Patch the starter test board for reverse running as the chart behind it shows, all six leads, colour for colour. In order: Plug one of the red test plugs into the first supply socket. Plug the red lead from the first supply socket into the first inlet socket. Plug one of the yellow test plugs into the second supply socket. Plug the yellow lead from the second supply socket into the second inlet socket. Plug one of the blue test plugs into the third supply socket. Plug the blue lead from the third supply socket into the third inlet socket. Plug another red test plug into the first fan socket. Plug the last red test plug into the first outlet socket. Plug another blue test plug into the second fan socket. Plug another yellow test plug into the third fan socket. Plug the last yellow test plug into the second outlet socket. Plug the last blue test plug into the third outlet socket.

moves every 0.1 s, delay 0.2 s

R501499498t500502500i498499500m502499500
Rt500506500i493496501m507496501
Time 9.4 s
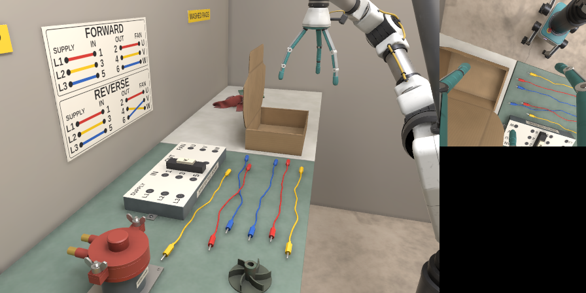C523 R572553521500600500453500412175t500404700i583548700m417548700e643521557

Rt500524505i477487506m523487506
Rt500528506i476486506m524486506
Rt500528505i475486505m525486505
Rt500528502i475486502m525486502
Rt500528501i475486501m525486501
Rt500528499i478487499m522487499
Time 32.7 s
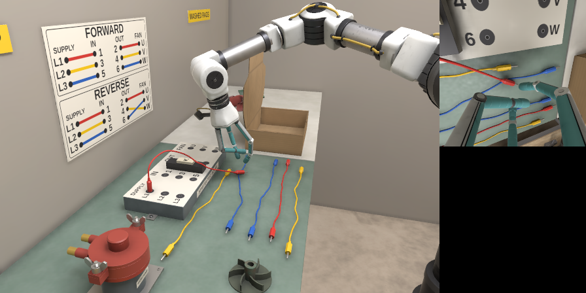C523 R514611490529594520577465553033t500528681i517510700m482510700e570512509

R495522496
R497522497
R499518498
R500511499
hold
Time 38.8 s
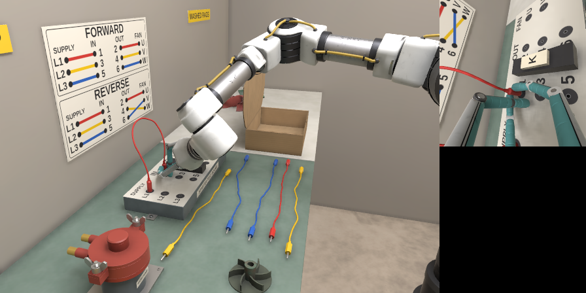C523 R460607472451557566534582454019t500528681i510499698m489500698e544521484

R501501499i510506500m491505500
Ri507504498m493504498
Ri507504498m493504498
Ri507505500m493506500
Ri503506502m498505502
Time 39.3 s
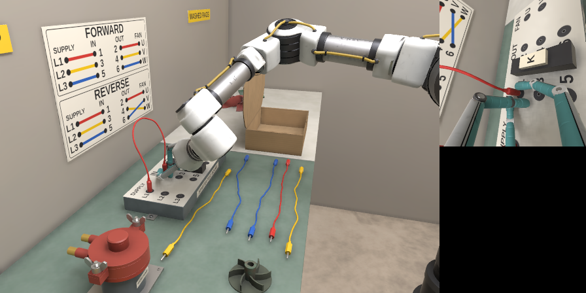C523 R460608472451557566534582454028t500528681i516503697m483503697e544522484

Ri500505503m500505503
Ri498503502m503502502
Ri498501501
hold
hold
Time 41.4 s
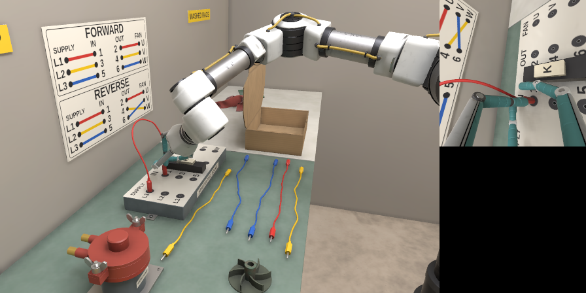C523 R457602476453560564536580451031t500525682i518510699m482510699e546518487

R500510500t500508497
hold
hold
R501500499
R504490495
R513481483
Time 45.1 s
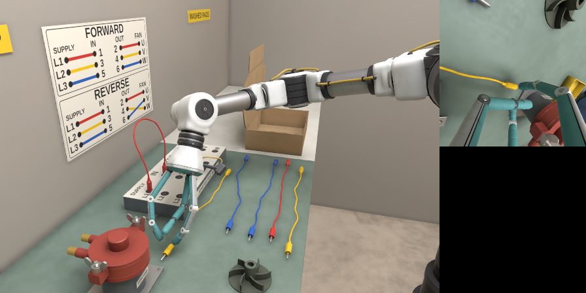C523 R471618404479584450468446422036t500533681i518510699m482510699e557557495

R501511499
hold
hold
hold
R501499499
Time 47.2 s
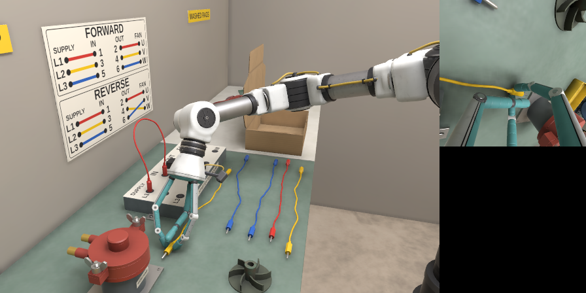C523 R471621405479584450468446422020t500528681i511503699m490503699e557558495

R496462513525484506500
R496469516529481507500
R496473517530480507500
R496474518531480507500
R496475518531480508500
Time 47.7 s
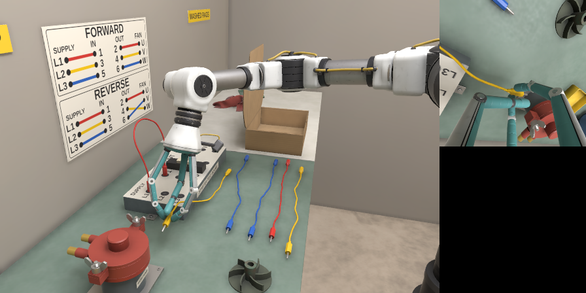C523 R470604412480594472488470405020t500528681i511503699m490503699e549539491

R497477519531480508500
R497480519531480508500
R498484519531481508500
R498488520531481508500
R499492520531480508500
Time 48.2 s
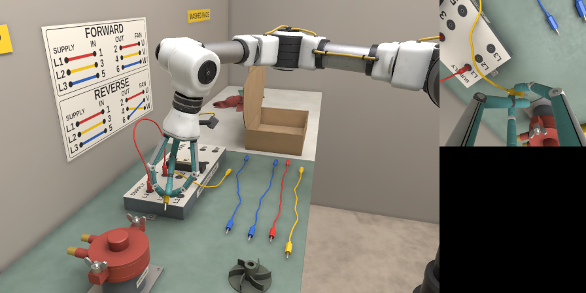C523 R468596421474596504515508401020t500528681i511503699m490503699e544526486

R499495521531480507500e497476489
R499498521531480507500e498477490
R500501522531481508500
R500504523531481508500
R500506523530481508500
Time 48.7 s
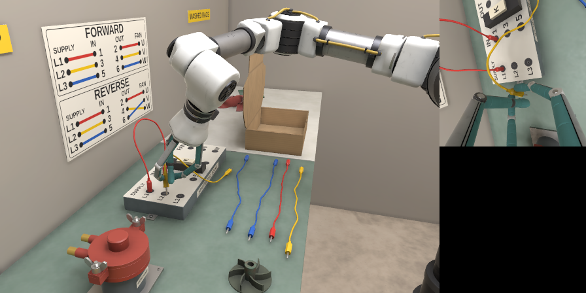C523 R466592433457582537539554426020t500528681i511503699m490503699e542513480

R499511523527482507500
R498516521524484506500
R496520516516490504500
R495521510
R496516505
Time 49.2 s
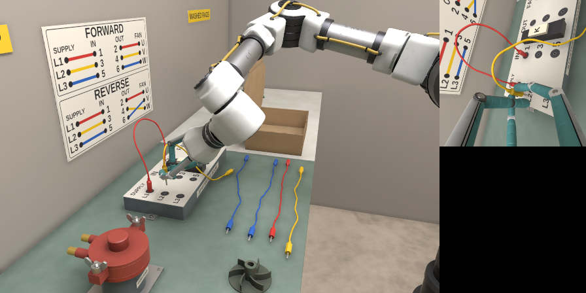C523 R464595443439561551546579461020t500528681i511503699m490503699e542511478

R498509502501499500500
hold
hold
hold
hold
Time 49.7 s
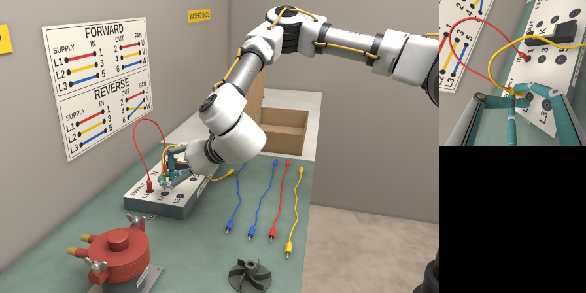C523 R463600446436556553547583469020t500528681i511503699m490503699e541514478

hold
R502500498497500502500
R502501497495500503500
R502502498495500503500
R502503499
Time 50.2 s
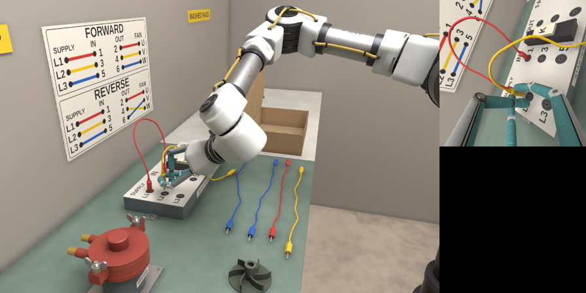C523 R463601446435556551546583467020t500528681i511503699m490503699e542514479

R501505499
R501507498
R501508498
R501509498500499500500e498504497
R502508500500493500500
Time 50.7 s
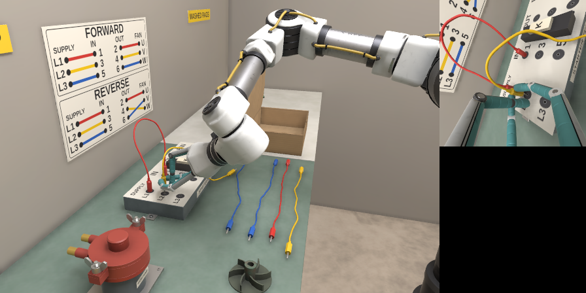C523 R463603446434556550544583465020t500528681i511503699m490503699e542516480

R503507501500486500500
R505507504500481500500
R505508504500479500500
R504506502500484500500
hold
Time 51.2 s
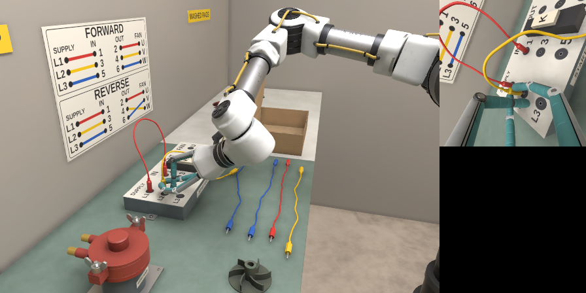C523 R463606446427556540548583472020t500528681i510499698m489499699e544515484

R501501499
hold
hold
hold
Ri508505499m492505499
Ri507504498m493504498
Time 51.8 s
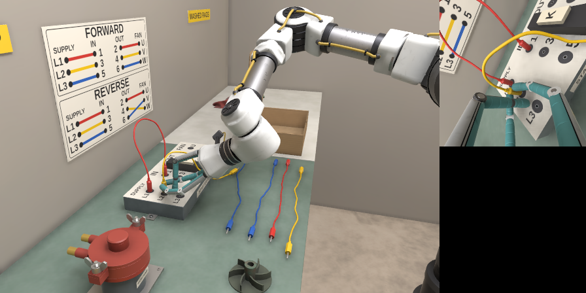C523 R463607446423556531551583477020t500528681i510499698m489499699e549515490

Ri507504498m493504498
Ri508506500m492505500
Ri503506502m497505502
Ri500505503m500505502
Rm503503502
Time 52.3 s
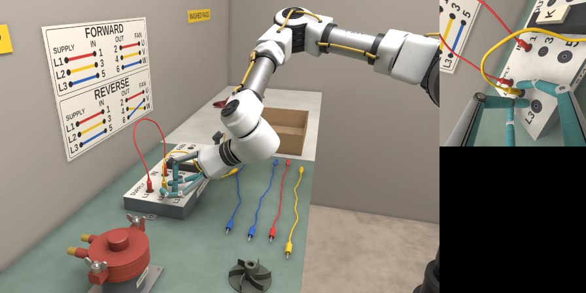C523 R463608446423556531551583477033t500528681i520506696m480506697e549515490

Ri497501501
hold
Rm501500500
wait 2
R498487500500500498500e504489502
R494475502500499497500e508481503
R486469505500499496500
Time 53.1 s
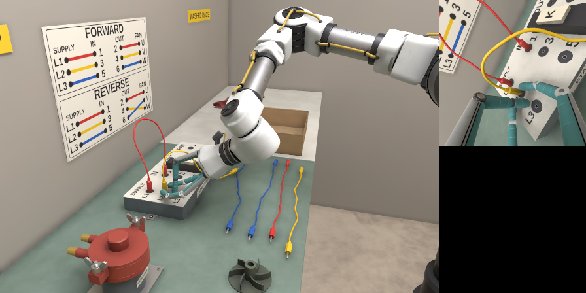C523 R463607446423556531551583477032t500528681i517510699m482510700e549515490

R481474507499499496500
R483486506
R489497504
R497504501
R500506500
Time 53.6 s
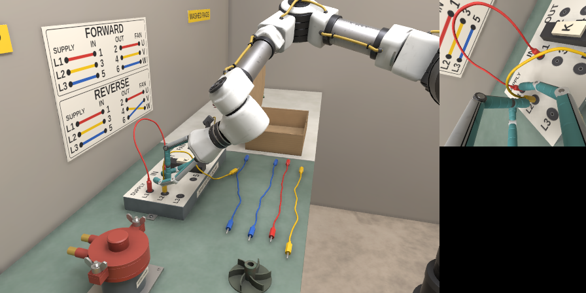C523 R458599448426560530555580477032t500528681i517510699m482510700e552508491

R501507499
R501506499501500500500
R502508499
R502511499t500501500
R503513498t500503500e496506497
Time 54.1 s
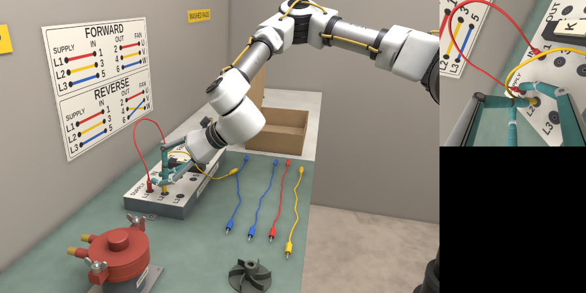C523 R457601448426560530556580477031t500526681i517510699m482510700e551510491

R503514498t500506499
R502513499t500509497
R501509499t500510496
hold
hold
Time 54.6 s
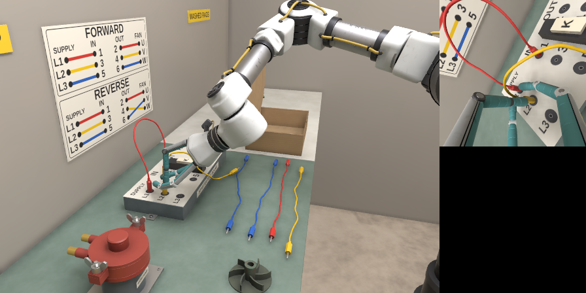C523 R458602448426560530556580477030t500525683i517510699m482510699e551510490

hold
R502500499
R507490497t500510496
R521481492
R536474488501499498500
R543474494503494492500e522472513
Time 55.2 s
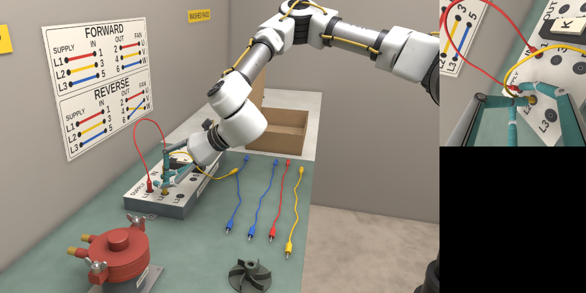C523 R459602448426561530556580477032t500528683i517510699m482510699e551509491

R542481506506488484500t500501500
R534490518508484477500
R527495525509481473500
R521497528509480471500
R519498528508479471500
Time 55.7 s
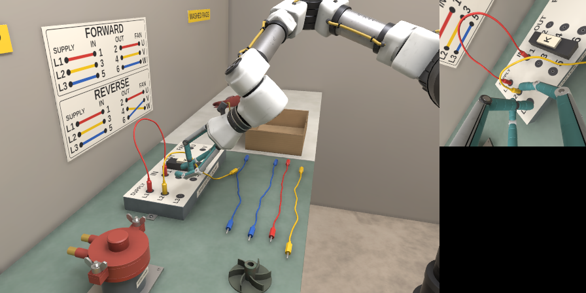C523 R474595448433569526569572488038t500536680i517510699m482510699e560499496

R518500529508479471500
R518501529508479471500
R518504529509479471500
R519506529509479471500e498503500
R520509529509479471500e493509499
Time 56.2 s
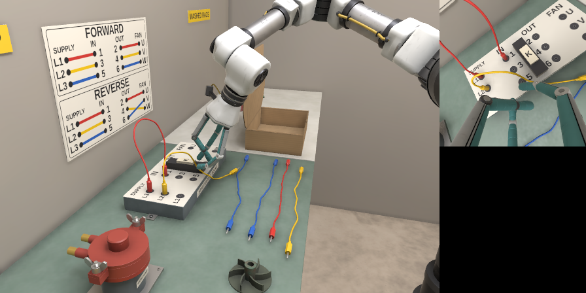C523 R484596460459589520591538518038t500536680i517510699m482510699e571495503

R520511530509479471500e490519501
R521515531509479471500
R521518533509479471500
R522520533510479471500
R523522532510479471500e480524493
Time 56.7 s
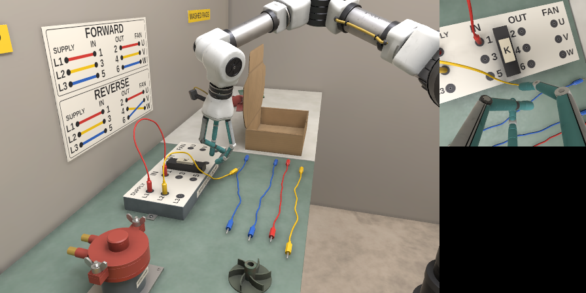C523 R494601473492597524588496547038t500536680i517510699m482510699e569500503

R523522531510480472500e480526492
R522522531509481473500
R519519526508484477500
R514514519506488483500
R509508511504493490500
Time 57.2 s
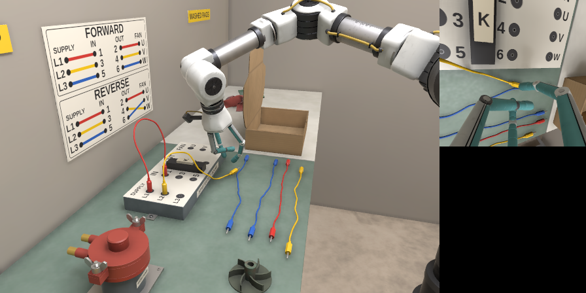C523 R505609487521590538562458566038t500536680i517510699m482510699e561508500

R505503504502496495500
hold
hold
hold
R501509501500503501500
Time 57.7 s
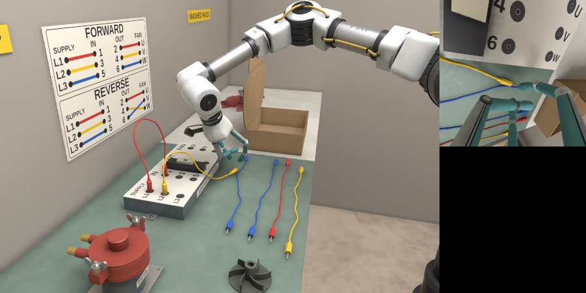C523 R510613493531584545546445570038t500536680i517510699m482510699e558511498

R502519501500506501500
R502526502e495523501
R500525500500504500500e496527502
R497518495e494524499
R494510490
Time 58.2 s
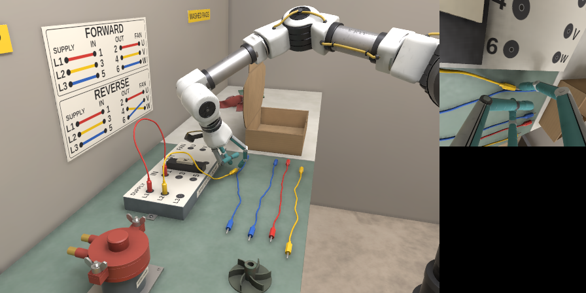C523 R510620494533584544550445567038t500536680i517510699m482510699e556517498

R494504491
hold
hold
R500499498
hold
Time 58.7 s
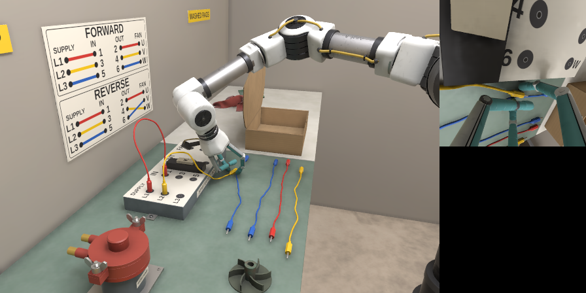C523 R508623492533584543551446567038t500536680i517510699m483510699e554520497

hold
hold
Rt500496500i493496501m508495500
Rt500493501i489494498m511493498
Rt500493501i488493497m512493497
Ri486491495m512492496
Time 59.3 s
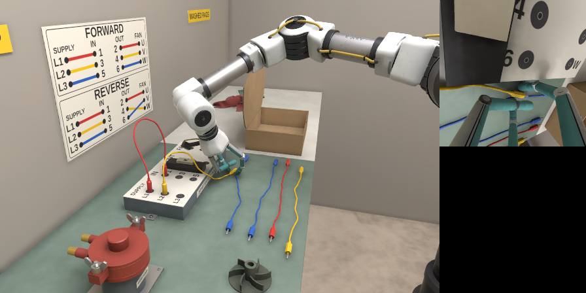C523 R508623491533584543551446567033t500534680i514508700m485510700e554520497

Rt500498501i486492494m513490495
hold
Ri487495495
Ri488497496m513493495
hold
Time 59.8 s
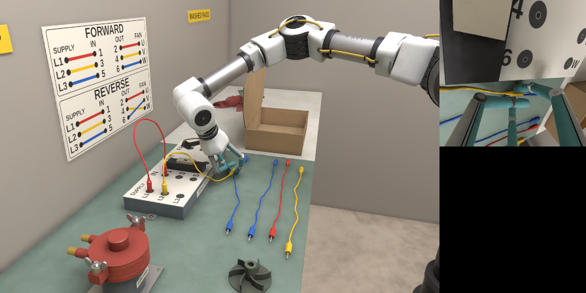C523 R508623491533584543551445567020t500528681i509502697m488506699e554520497

hold
R501490499
R500478499500500501500
R498462497499504505500
R495453495498509511500
R491456493496515517500
R488464491494520522500
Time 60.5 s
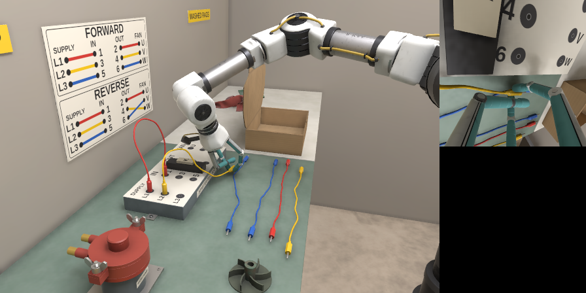C523 R508618491532584543552446567020t500528681i509500697m488503699e556517498

R486472490493522526500
R485475489493523528500
R485476489493524528500
R485476488493524528500e531491519
R485479488492524528500
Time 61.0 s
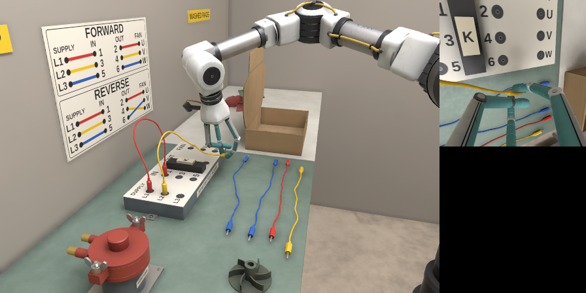C523 R501604488514594530580471552020t500528681i509500697m488503699e567510506

R485480487493524528500
R485484486493524528500
R485486485493524528500
R485489484492524528500
R485491484492524529500
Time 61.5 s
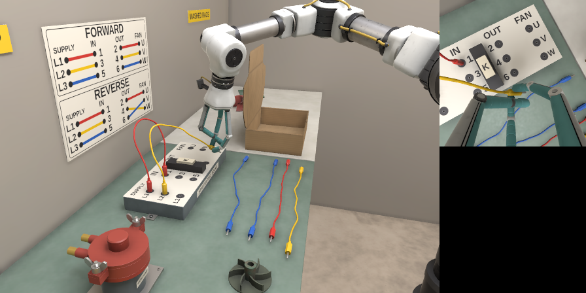C523 R493596483484596522597511522020t500528681i509500697m488503699e579507512

R484495483492524528500
R484498482493523528500
R483501481493523528500
R483503480493524529500e485510495
R482505480493524529500e477511490
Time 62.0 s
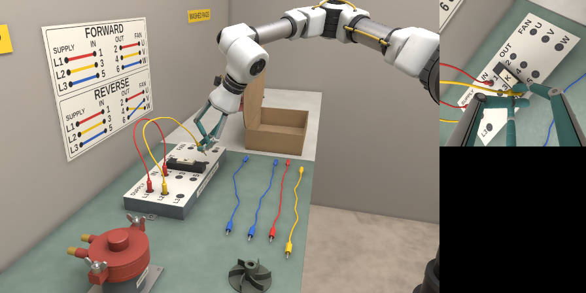C523 R484593477454586523586549487020t500528681i509500697m488503699e583509515

R482506480493524528500
R482510482493522526500
R482514485494519523500
R485520492496513516500
R489522497
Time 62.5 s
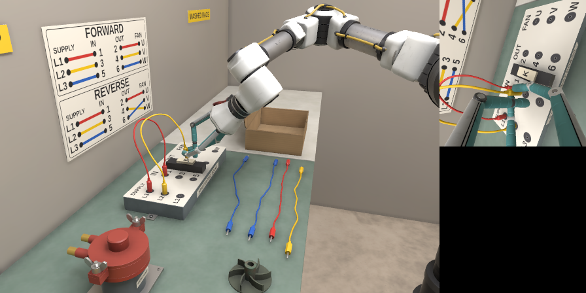C523 R474595470433564537548576456020t500528681i509500697m488503699e570516510

R494516500
hold
hold
hold
hold
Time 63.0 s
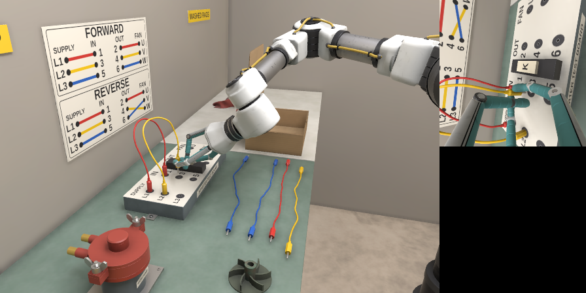C523 R470601469429558541536579450020t500528681i509500697m488503699e566522507

hold
R501502497503500499500
R501505496506500498500
R501508496e489501491
R501509497503500498500
R501509499
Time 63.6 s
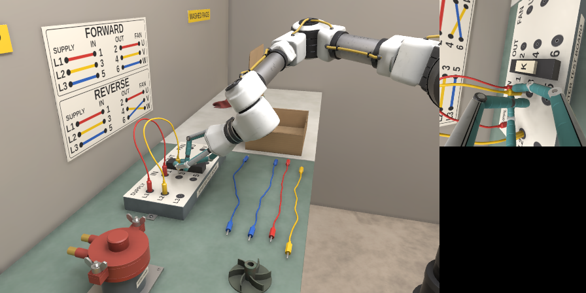C523 R470603469430557543537580454020t500528681i509500697m488502699e563522506

R501509499501501499500
R500509497501507500500
R500508495500514500500
R499508494500520500500
R498507494500521500500
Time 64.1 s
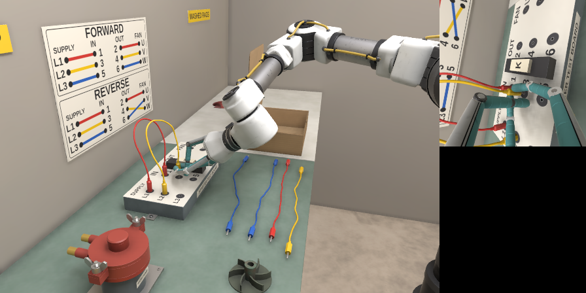C523 R470606469434557548535581452019t500528681i508498697m488500698e559524502

R499506495500516500500
hold
R501501499500504500500
hold
hold
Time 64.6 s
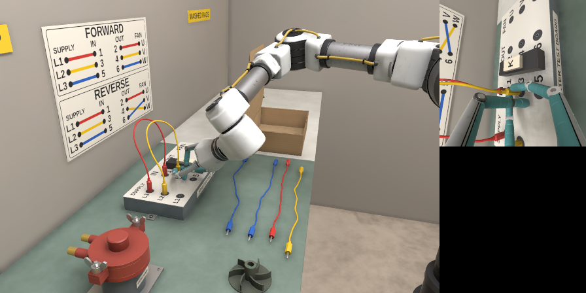C523 R470608468444557560525581446020t500528681i508497696m488499698e552528495

R501501499
Ri502502500m499502500
Ri507504498m491505499
Rm493505498
Ri507505498m492505499
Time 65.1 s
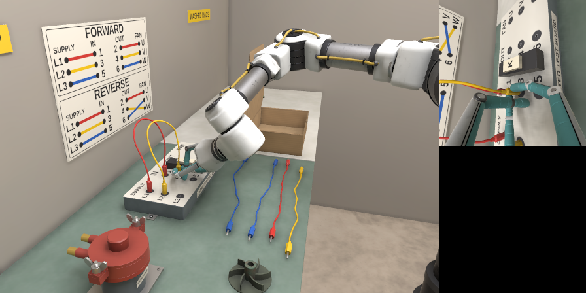C523 R471609468445557561525581446022t500528681i510498696m486500698e551529495

Ri507508503m498505502
Ri504508504m501505503
Ri500506504m503504503
Rm503502501
Ri498501501
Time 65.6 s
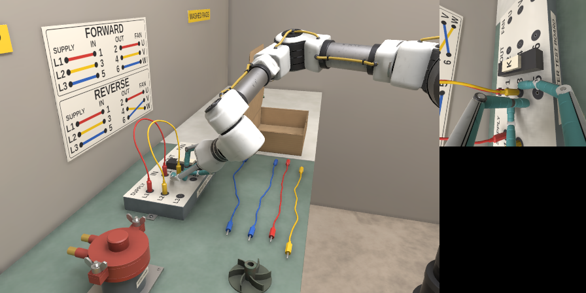C523 R471609468445557561525581446034t500528681i519509698m481509699e551529495

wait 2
R498485501502497496500e503487502
R495472504504494493500e505477503
R489465510506492490500
R487471513506491489500
R488484512505494492500
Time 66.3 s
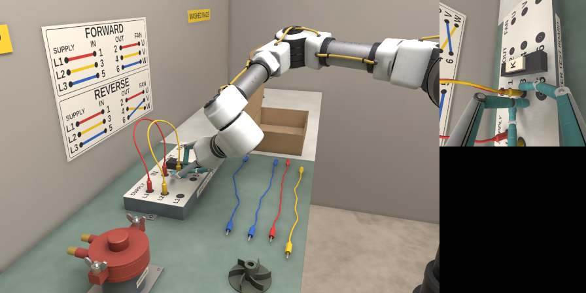C523 R470605469445558560528581448032t500528681i517510699m482510700e552525495

R493496507
R497503502
R499506500
R500508500
R500509500
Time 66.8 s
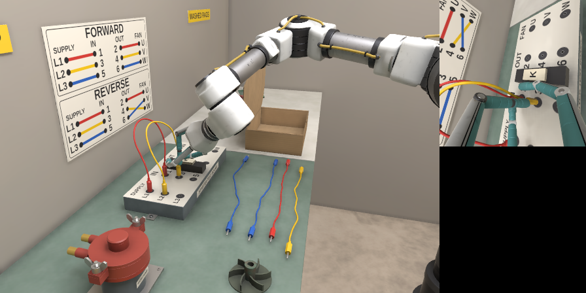C523 R466599473446560559540580456032t500528681i517509699m482510700e553520496

R501509499
R502511498
R502513498t500502499
R502515498t500505498
Rt500509497
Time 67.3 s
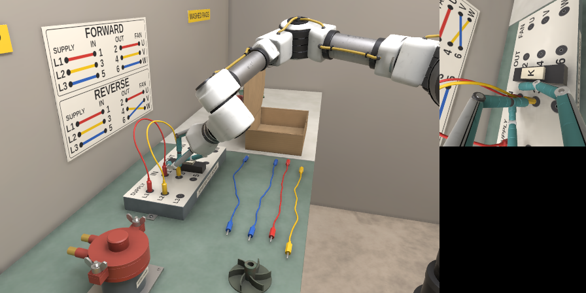C523 R466601473446560559540580456030t500525682i517510699m482510700e553521496

hold
R501509500t500510496
Rt500511495
Rt500512493
Rt500512492
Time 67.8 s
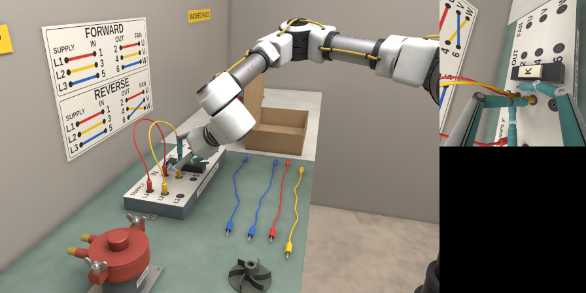C523 R467602472446560559540580456031t500526683i517510699m482510700e553522496

Rt500513490
Rt500514489
R503503498
R505493495t500513490
R514484485t500512492
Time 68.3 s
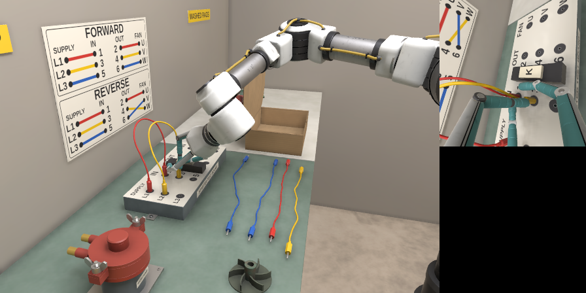C523 R466602473446560559540580456032t500528681i517510699m482510700e553522496

R524473474500500500500t500498502e499484496
R532472465493503499500t500490508e501485498
R533478462485508496500t500490508
R528487466477513494500t500493505
R522494471472515492500
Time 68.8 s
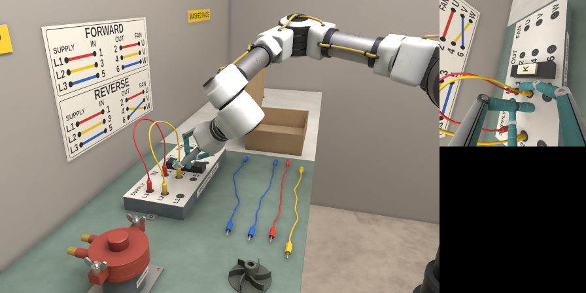C523 R472596466447561558541579454037t500535676i517510699m482510700e553518495

R519498476469516491500
R517500478468516491500
R517501479468517491500
R517503479468517491500
R518506479468517491500
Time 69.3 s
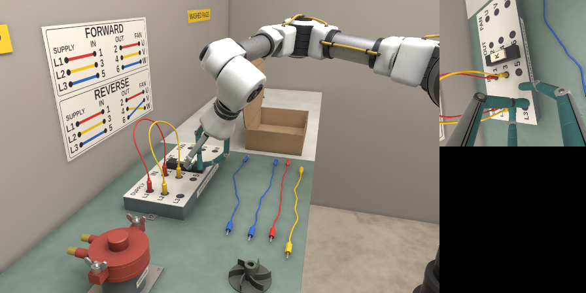C523 R483595453464585539534551421032t500528681i517510699m482510700e556521499

R519509478468516492500e522524520
R519513477468516492500
R520516477468516492500
R521520476468517491500
R522523476468517491500
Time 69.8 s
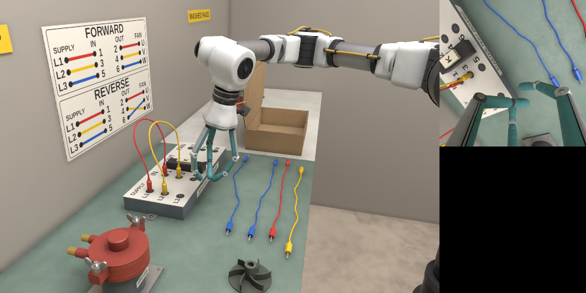C523 R491599442480598503516507402032t500528681i517510699m482510700e564530506

R523525475469516491500
R522526476470516492500
R520523479474514493500
R515519483479511495500
R510512488486507497500
